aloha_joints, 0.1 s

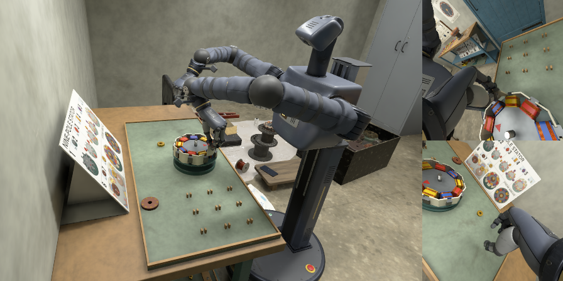R joints 123 77 -113 121 -93 60 -156, 480 -290 175, 0 1 -100, 92 39 0, 20, tips 15 22 124, 15 72 126, 6 44 74, -10 40 66, -21 39 59. L joints 109 -2 -112 74 124 -115 -168, 454 23 133, -5 5 -100, 54 -84 -7, 0, tips 15 -42 124, 23 -53 126, 6 -54 125, -10 -43 56, -22 -42 51. Torso joints 615. Base. Camera 795 808 628, -34 -81 -48, -93 34 9
[1.900, -0.042, -1.956, 1.293, 2.173, -1.999, -2.927, 0.00, 0.015, -0.042, 0.124, 0.023, -0.053, 0.126, 0.006, -0.054, 0.125, -0.010, -0.043, 0.056, -0.022, -0.042, 0.051, 2.154, 1.342, -1.967, 2.116, -1.615, 1.048, -2.728, 0.21, 0.015, 0.022, 0.124, 0.015, 0.072, 0.126, 0.006, 0.044, 0.074, -0.010, 0.040, 0.066, -0.021, 0.039, 0.059, 0.615, 0.000, 0.000, 0.000]

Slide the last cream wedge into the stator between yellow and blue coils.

[1.889, -0.038, -1.949, 1.297, 2.162, -2.000, -2.921, 0.00, 0.017, -0.056, 0.119, 0.022, -0.045, 0.122, 0.006, -0.049, 0.122, -0.010, -0.042, 0.056, -0.021, -0.041, 0.051, 2.154, 1.342, -1.967, 2.116, -1.615, 1.047, -2.728, 0.20, 0.015, 0.023, 0.124, 0.015, 0.072, 0.126, 0.006, 0.043, 0.074, -0.010, 0.040, 0.065, -0.021, 0.039, 0.059, 0.615, 0.000, 0.000, 0.000]
